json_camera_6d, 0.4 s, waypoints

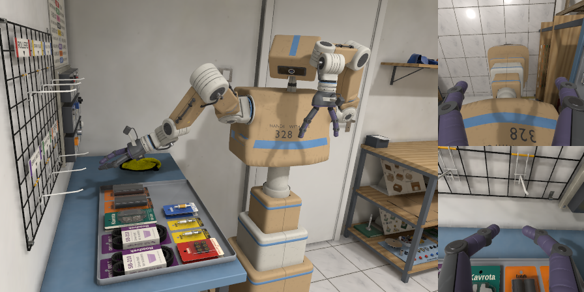R -395 61 1024, -89 43 -14, -30 -33 90, 33, tips 0 -25 146, 0 24 147. L 349 -43 1044, -6 96 28, -94 4 -35, 126, tips 0 75 146, 0 -74 147. Base. Camera 566, 7 -96 -28
{"right": {"position": [-0.395, 0.061, 1.024], "rotation": [-0.338, -0.842, -0.421, -0.295, -0.330, 0.897], "gripper": 0.033, "thumb": [0.000, -0.025, 0.146], "index": [0.000, 0.024, 0.147]}, "left": {"position": [0.349, -0.043, 1.044], "rotation": [0.345, 0.287, -0.894, -0.936, 0.040, -0.349], "gripper": 0.126, "thumb": [0.000, 0.075, 0.146], "index": [0.000, -0.074, 0.147]}, "base": [0.000, 0.000, 0.000]}

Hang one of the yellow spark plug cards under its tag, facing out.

{"right": {"position": [-0.336, 0.122, 1.007], "rotation": [-0.661, -0.547, -0.514, -0.345, -0.387, 0.855], "gripper": 0.032, "thumb": [0.000, -0.025, 0.146], "index": [0.000, 0.024, 0.147]}, "left": {"position": [0.349, -0.043, 1.044], "rotation": [0.345, 0.287, -0.894, -0.936, 0.039, -0.349], "gripper": 0.126, "thumb": [0.000, 0.075, 0.146], "index": [0.000, -0.074, 0.147]}, "base": [0.000, 0.000, 0.000]}
